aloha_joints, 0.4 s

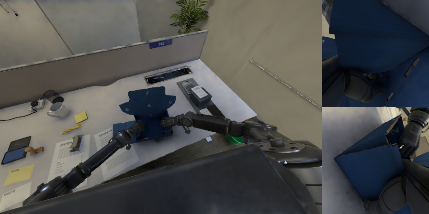R joints 23 47 -66 95 62 -22 -65, 422 -136 758, 46 1 -89, 1 100 2, 34, tips 12 20 103, 17 66 105, 2 66 104, -11 63 102, -23 58 91. L joints 14 32 -59 94 3 -24 -26, 452 60 764, 68 10 -73, -14 99 1, 0, tips 11 -33 103, 18 -43 106, 4 -42 103, -11 -41 102, -23 -42 91. Torso joints 801. Base. Camera 114 -16 1459, 54 -13 -83, -23 -97 0
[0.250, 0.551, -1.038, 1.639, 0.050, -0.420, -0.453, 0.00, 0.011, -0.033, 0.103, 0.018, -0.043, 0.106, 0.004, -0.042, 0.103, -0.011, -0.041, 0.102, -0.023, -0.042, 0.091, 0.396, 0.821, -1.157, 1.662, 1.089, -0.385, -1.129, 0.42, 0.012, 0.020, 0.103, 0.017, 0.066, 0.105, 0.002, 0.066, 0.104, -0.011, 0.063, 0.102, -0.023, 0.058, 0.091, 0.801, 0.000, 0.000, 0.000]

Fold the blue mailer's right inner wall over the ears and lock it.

[0.219, 0.541, -1.010, 1.609, -0.006, -0.363, -0.455, 0.00, 0.017, -0.063, 0.087, 0.015, -0.023, 0.096, 0.004, -0.037, 0.101, -0.010, -0.036, 0.100, -0.023, -0.041, 0.091, 0.457, 0.814, -1.219, 1.582, 1.354, -0.383, -1.312, 0.22, 0.015, 0.043, 0.096, 0.017, 0.049, 0.101, 0.004, 0.055, 0.103, -0.010, 0.060, 0.102, -0.023, 0.058, 0.091, 0.799, 0.000, 0.000, 0.000]
